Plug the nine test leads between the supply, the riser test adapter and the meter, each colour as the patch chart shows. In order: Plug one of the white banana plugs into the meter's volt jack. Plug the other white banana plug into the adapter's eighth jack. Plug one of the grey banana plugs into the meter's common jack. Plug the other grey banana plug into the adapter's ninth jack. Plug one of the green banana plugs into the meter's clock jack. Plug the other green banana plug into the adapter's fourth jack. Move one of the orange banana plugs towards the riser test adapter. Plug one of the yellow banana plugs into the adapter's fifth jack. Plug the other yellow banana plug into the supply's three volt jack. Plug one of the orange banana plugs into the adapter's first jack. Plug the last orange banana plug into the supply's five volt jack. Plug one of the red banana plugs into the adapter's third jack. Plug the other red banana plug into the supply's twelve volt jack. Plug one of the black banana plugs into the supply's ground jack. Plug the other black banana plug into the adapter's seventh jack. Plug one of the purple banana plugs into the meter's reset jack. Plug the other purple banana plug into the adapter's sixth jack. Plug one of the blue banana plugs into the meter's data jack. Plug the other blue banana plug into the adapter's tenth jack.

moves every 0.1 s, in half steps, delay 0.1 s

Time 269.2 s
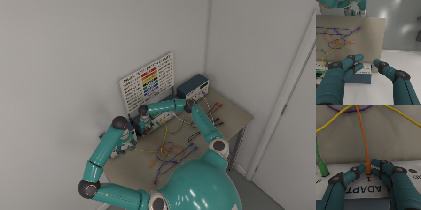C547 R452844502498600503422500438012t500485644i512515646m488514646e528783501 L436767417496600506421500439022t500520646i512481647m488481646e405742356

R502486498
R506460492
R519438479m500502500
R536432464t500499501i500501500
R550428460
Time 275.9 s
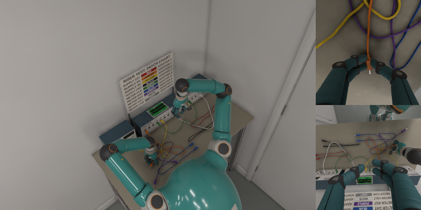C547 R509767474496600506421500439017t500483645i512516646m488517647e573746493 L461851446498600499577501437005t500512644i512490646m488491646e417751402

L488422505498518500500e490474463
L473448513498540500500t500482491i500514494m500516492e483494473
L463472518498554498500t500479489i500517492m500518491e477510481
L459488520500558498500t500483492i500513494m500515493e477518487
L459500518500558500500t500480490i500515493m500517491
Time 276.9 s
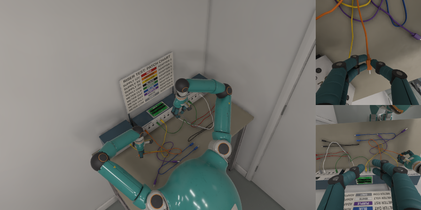C547 R509767474496600506421500439017t500483645i512516646m488517647e573746493 L443836454497600500501500400006t500513644i512490646m488491646e406756393

L461500518500560500500e486518493
L459500518500560500500t500482491i500515494m500516492e488520497
L459498518500558500500t500483492i500514494m500516493e488518495
L461500518500558500500m500515493e488516493
L459502520500558500500e490520500
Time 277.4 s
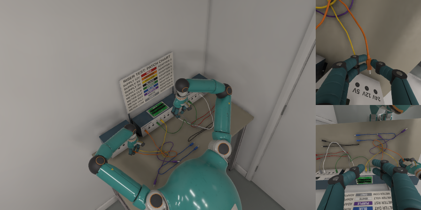C547 R509767474496600506421500439017t500483645i512516646m488517647e573746493 L432836459498600502448500415006t500513644i512489646m488491646e403761392

L459504524500554500500e492520502
L463516524500540500500e496522510
L471526529500520500500e499524516
L477530527500508500500e501524520
R500500500 L483524521e503516516
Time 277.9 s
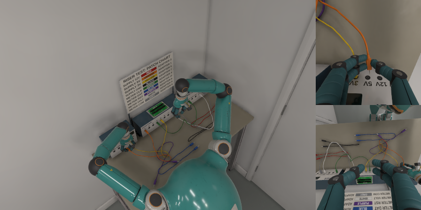C547 R509767474496600506421500439017t500483645i512516646m488517647e573746493 L422840466498600502421500438006t500513644i512489646m488491646e402768395

L489512514
L496508504
hold
hold
L500500500500506500500
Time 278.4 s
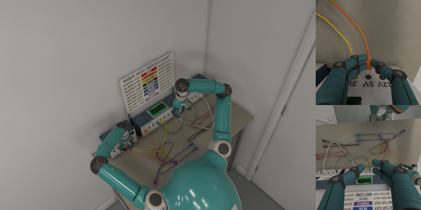C547 R509767474496600506421500439017t500483645i512516646m488517647e573746493 L420842468498600502421500439006t500513644i512489646m488491646e402769396

L498500502502510500500
L498500502502512500500
L498500502500512500500
L498500502500512500500
L498500502500512500500
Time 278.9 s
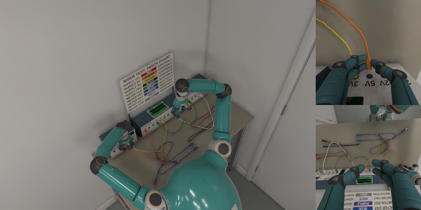C547 R509767474496600506421500439017t500483645i512516646m488517647e573746493 L420842469498600503415500448006t500513644i512489646m488491646e402770396

L496500504
L496500506
L496500508
L494500510
L491502512
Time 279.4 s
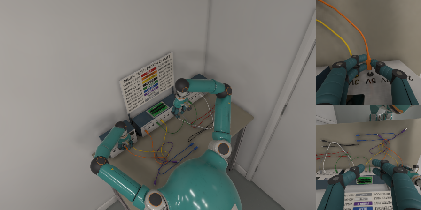C547 R509767474496600506421500439017t500483645i512516646m488517647e573746493 L418842471498600503413500450006t500513644i512489646m488491646e402770397

L489502512
L489500514t500482492i500515493m500517492
L487500515502500502500t500479490i500517492m500519491
L487500515t500477488i500519490m500521489
L485498519502498500500t500476487i500520490m500521489
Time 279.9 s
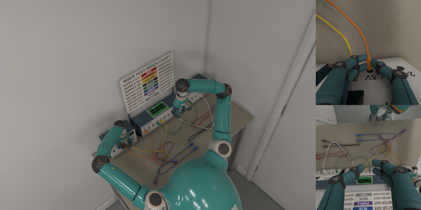C547 R509767474496600506421500439017t500483645i512516646m488517647e573746493 L417843473498600503413500451006t500513645i512489646m488492646e403772399

L483500521502500500500
L483500519500504500500
L483500519504502502500t500475486m500520490
L485500519508496504500
L485500519506496504500e504494502
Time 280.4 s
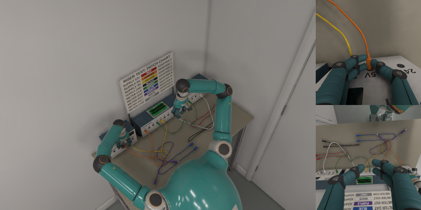C547 R510767473495600506421500439017t500483645i512516646m488517647e573746493 L416842474498600503413500451005t500513644i512489646m488492646e404773400

L485500519502500500500e508492506
L489500512e502496502
L496500506504500502500
L498500504
L498500504
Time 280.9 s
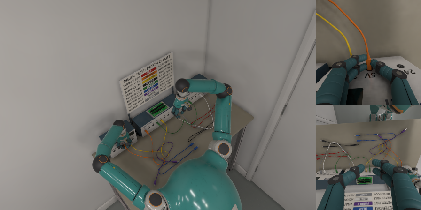C547 R509767474496600506421500439017t500483645i512516646m488517647e573746493 L416843473498600503413500451005t500513644i512489646m488492646e404771400

L498500504
L498500504
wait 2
R517514521500510500500t500497500i500503500m500502499 Lt500487494i500510496m500511495
R536528542500520500500 Lt500501500i500501500m500501500
R553540557498526500500m500502500 Lt500502500i500499500m500499500
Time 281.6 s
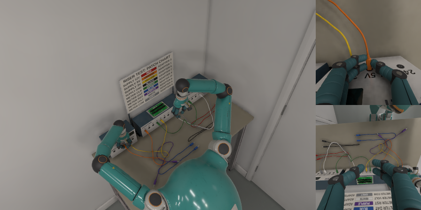C547 R512769477496600506418500443019t500481646i512518646m488517647e578748493 L416843473498600503413500451006t500513644i512489646m488491646e404771399

R559546565498530500500 L500496502t500502500i500497500m500497500
R563548569500532498500 L502474496t500501500
R565548569500532498500 L511450486
R565548569500532500500 L522440465i500499500m500496500
R565550569500534500500 L530438447500498500500i500498500m500496500
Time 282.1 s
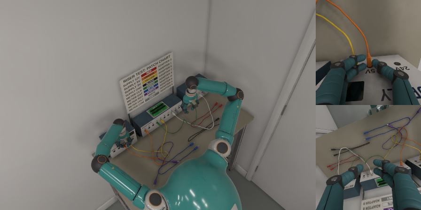C547 R529782494498600506405500469022t500480646i512519647m488519647e597760492 L418835471498600504413500451012t500516645i512486646m488488646e403766395

R565548569500534500500 L529432441500496500500t500501500m500496500e492454450
R565548571500532500500 L523426439500496500500e495452444
R567550571500532500500 L521424441500496500500e497458446
R565550569500534500500 L521424441498494500500e498464448
R565548569500534500500 L519422441498494500500e500466448
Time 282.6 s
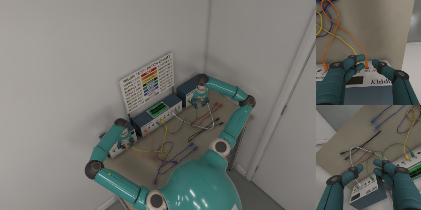C547 R547796514499600505400500500022t500480646i512519647m488519647e612768485 L425816455497600505415500448016t500517645i512484646m488484646e401755381

R565548569500532498500 L517424441500496500500e502468448
R565548571500532500500 L519424441500496500500e504468448
R565548569500532500500 L519424443500494498500
R565548569500532500500 L519422443500494500500
R563550569500532500500 L519424443498496500500
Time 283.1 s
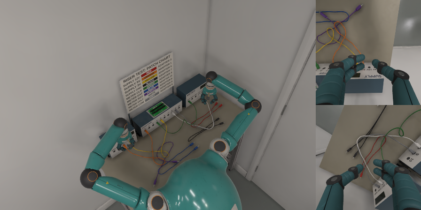C547 R565809533501600504405500531022t500480646i512519647m488519647e617770481 L430795439497600506417501444016t500517645i512484646m488484646e402747366

R565550571500534500500 L519424443500496500500
R565550571500534500500 L517424443500494500500e512476459
R563548569500532500500 L517428445e516476465
R563548569502532500500 L516434451498496500500
R561554569502532500500 L514448461
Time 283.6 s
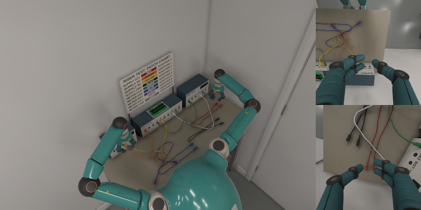C547 R583823552502600502419500559022t500480646i512519647m488519647e614772485 L435774423496600506420500440016t500517645i512484646m488484646e405741356

R555560563500528500500 L509460470500498500500
R540572546500520500500 L505480484
R523580529502512500500 L500494496
R509574514502506500500e489510512 L500500500
R502556504e494502506
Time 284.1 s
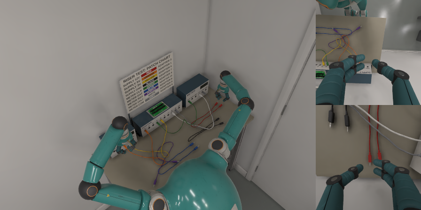C547 R595839564502600501432500573022t500480646i512519647m488519647e609776490 L436767417496600506421500439016t500517645i512484646m488484646e406740354

R496530500
hold
hold
hold
hold
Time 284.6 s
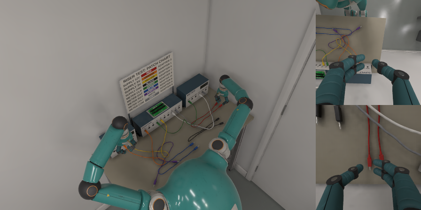C547 R595847564502600502433500574022t500480646i512519647m488519647e608776491 L436767417496600506421500439016t500517645i512484646m488484646e406740354

hold
R500512504
R502526506
R502534506
R502534506
R500530504
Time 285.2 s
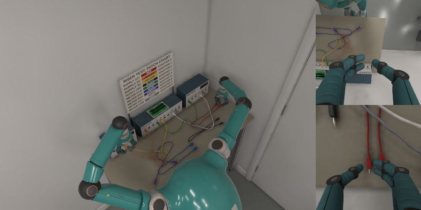C547 R595854566502600502433500574022t500480646i512519647m488519647e606778493 L436767417496600506421500439016t500517645i512484646m488484646e406740354

R500524502
R500518500
R500514500
hold
hold
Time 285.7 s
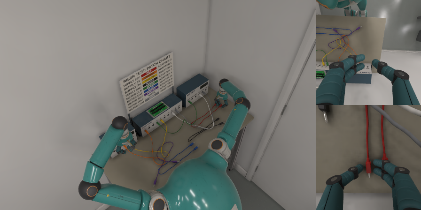C547 R595857566502600502433500574022t500480645i512519646m488519647e605779494 L436767417496600506421500439016t500517645i512484646m488484646e406740354

hold
R498502500
R498498500
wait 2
R500504500
R500508500
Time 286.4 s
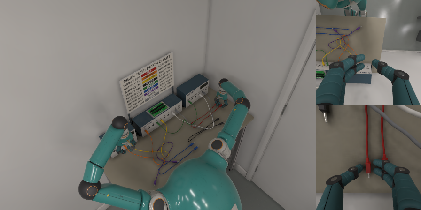C547 R595857566502600502433500574022t500480645i512519646m488519647e605779494 L436767417496600506421500439016t500517645i512484646m488484646e406740354

hold
hold
Rt500504500i500496500m500495500
hold
Ri500496500m500494500
Rt500504500i500496500m500494500
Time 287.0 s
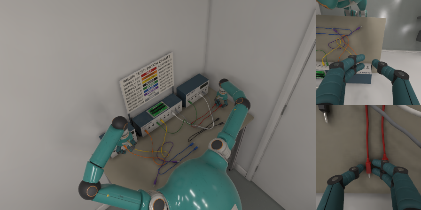C547 R595857566502600502433500574016t500483645i512516646m488515647e605779494 L436767417496600506421500439016t500517645i512484646m488484646e406740354

Rt500504500i500496500m500494499
Rt500504500i500496500m500494499
Rt500504500i500496500m500495500
Rt500499500i500498500m500501500
Rt500510496i500493497m500493496
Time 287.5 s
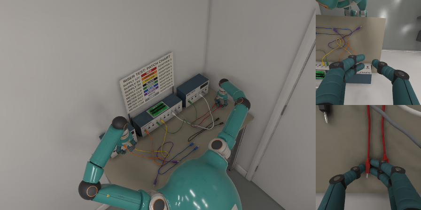C547 R595857566502600502433500574009t500485646i512513647m488510647e605779494 L436767417496600506421500439016t500517645i512484646m488484646e406740354

Rt500520490i500486493m500485492
Rt500528485i500480490m500479489
Rt500526486i500481491
hold
hold
hold
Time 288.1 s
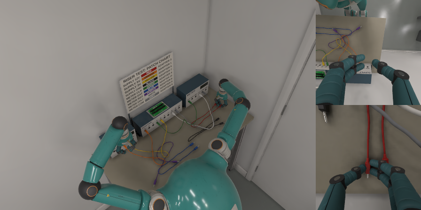C547 R595858566502600502433500574006t500487644i512511645m488509646e605779494 L436767417496600506421500439016t500517645i512484646m488484646e406740354

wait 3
R498500500
R496470498
R492434494500496500500
R479408481502486498500
R463398468502474498500
R444404455504462496500
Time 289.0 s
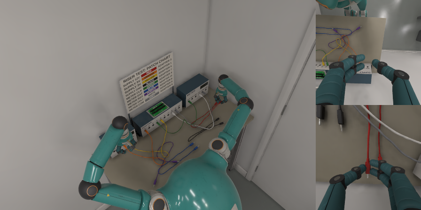C547 R590840562502600503425500566006t500487644i512511645m488509646e610774489 L436767417496600506421500439016t500517645i512484646m488484646e406740354

R429414445504452496500
R423420438504446496500
R421424436506446496500
R419428434506446498500
R417428434504444498500
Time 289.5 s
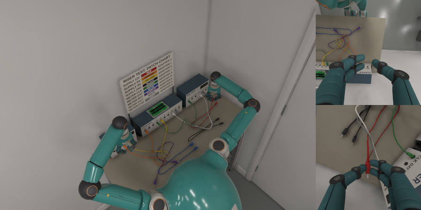C547 R572819547503599511404500528006t500487644i512511645m488509646e615771483 L436767417496600506421500439016t500517645i512484646m488484646e406740354

R417428436504444498500
R417428436506444500500
R417428434506444502500
R419428434506444502500
R419428436506446502500
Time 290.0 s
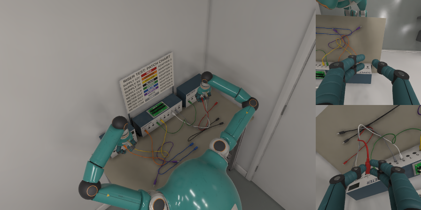C547 R549799530496598517403500475006t500487644i512511645m488509646e612769485 L436767417496600506421500439016t500517645i512484646m488484646e406740354

R419426438506446502500e459476522
R425420440508448504500e459468516
R433410445510452508500
R452400458515462515500
R471388473521472521500
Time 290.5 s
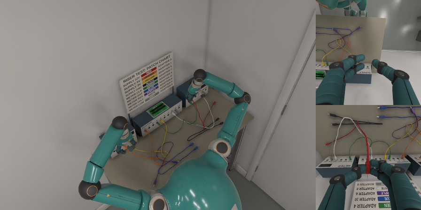C547 R527773513480595522428501431006t500487644i512511645m488509646e600760490 L436767417496600506421500439016t500517645i512484646m488484646e406740354

R491380488525486527500
R506376498527494529500
R514376505527498531500t500524487m500478489e503478486
R514378507529500531500e501476486
R514378505529502531500e497476488
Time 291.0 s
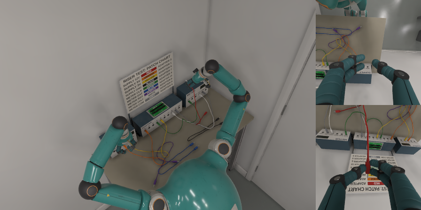C547 R527739513453578542433500426006t500487644i512511645m488509646e599754488 L436767417496600506421500439016t500517645i512484646m488484646e406740354

R512378505529502531500
R512378507529500531500
R514378507529500531500
R514378507529500531500
R512378507529500531500
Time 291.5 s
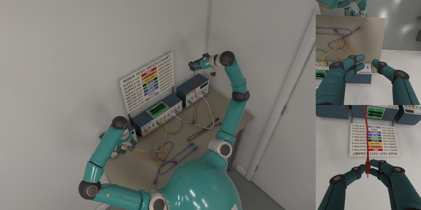C547 R531705515435548559433500426006t500487644i512511645m488509646e594746485 L436767417496600506421500439016t500517645i512484646m488484646e406740354

R512378507529502529500e464470494
R512380509525502527500e458466492
R510386508523500525500e457460488
R510394506521500521500e459458482
R508414506515502517500e463464480
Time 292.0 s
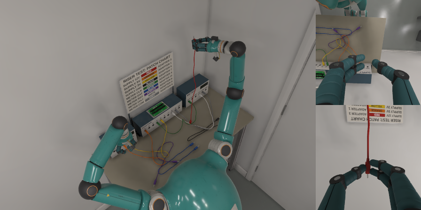C547 R533675517427519565433500425006t500487644i512511645m488509646e586738483 L436767417496600506421500439016t500517645i512484646m488484646e406740354

R506434504511502515500e469472483
R502464504508502508500e480486491
hold
hold
hold
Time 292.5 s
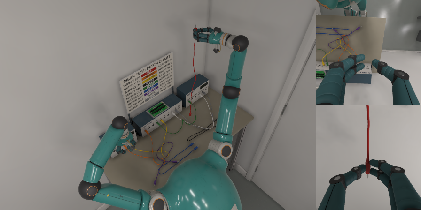C547 R534663518426509567433500426006t500487644i512511645m488509646e579732479 L436767417496600506421500439016t500517645i512484646m488484646e406740354

hold
hold
hold
hold
hold
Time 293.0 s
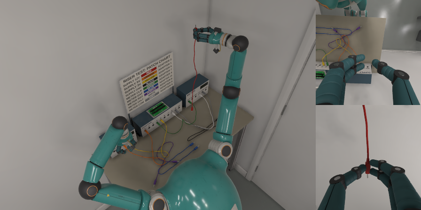C547 R534663518426509567433500426006t500487644i512511645m488509646e579732479 L436767417496600506421500439016t500517645i512484646m488484646e406740354

hold
hold
hold
hold
hold
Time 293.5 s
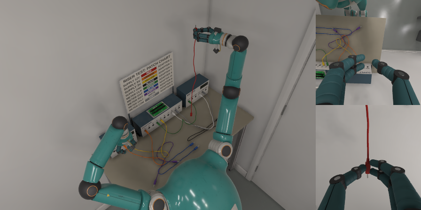C547 R534663518426509567432500426006t500487644i512511645m488509646e579732479 L436767417496600506421500439016t500517645i512484646m488484646e406740354

hold
hold
hold
hold
hold
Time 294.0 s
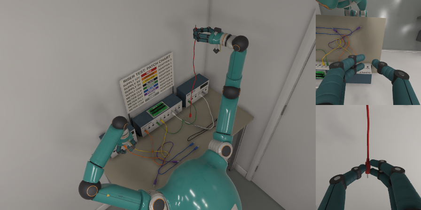C547 R534663518426509567433500426006t500487644i512511645m488509646e579732479 L436767417496600506421500439016t500517645i512484646m488484646e406740354

hold
hold
hold
hold
hold
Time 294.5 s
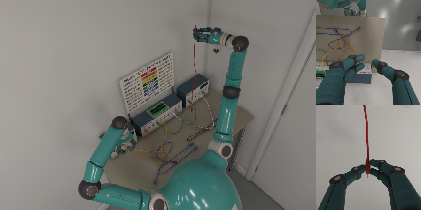C547 R534663518426509567433500426006t500487644i512511645m488509646e579732479 L436767417496600506421500439016t500517645i512484646m488484646e406740354

hold
hold
hold
hold
hold
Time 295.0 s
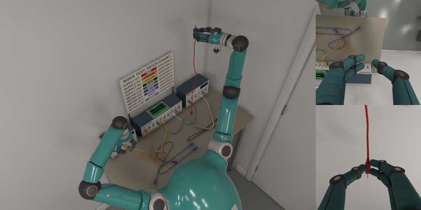C547 R534663518426509567433500426006t500487644i512511645m488509646e579732479 L436767417496600506421500439016t500517645i512484646m488484646e406740354

hold
hold
hold
hold
hold
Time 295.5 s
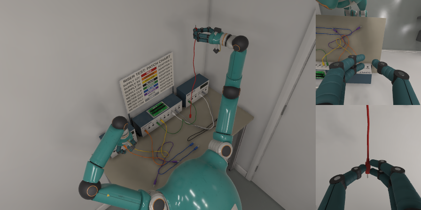C547 R534663518426509567433500426006t500487644i512511645m488509646e579732479 L436767417496600506421500439016t500517645i512484646m488484646e406740354

hold
hold
hold
hold
hold
